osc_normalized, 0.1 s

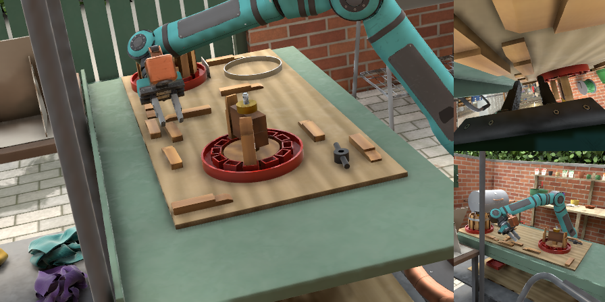R 840 20 57, -29 78 -56, -93 -36 0, 34. Base. Camera 521 1639 711, 11 -90 -42, -99 -6 -12

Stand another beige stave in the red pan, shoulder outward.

[0.001, 0.000, -0.035, 0.000, 0.000, 0.000, 0.39, 0.000, 0.000, 0.000]
